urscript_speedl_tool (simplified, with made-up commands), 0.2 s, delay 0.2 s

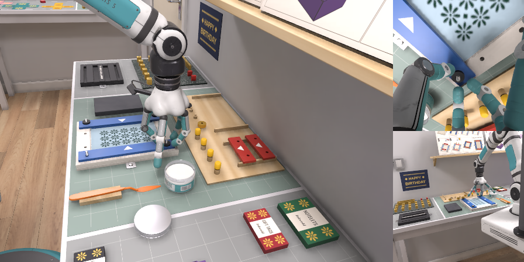R -51 425 609, 0 100 0, 98 0 22, 28, tips 0 -22 146, 112 -36 130, 13 17 146, -13 17 146, -110 -36 131. Base. Camera 462, 3 55 84, 100 -6 0

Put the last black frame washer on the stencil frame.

speedl(in_tool([0.001, -0.003, -0.016, 0.00, 0.00, 0.00]), a=5)
rq_move(204)
set_thumb([0.000, 0.000, 0.000])
set_index([0.000, 0.000, 0.000])
set_middle([0.004, 0.009, 0.000])
set_ring([-0.003, 0.009, 0.000])
set_little([0.000, 0.000, 0.000])
set_base([0.000, 0.000, 0.00])
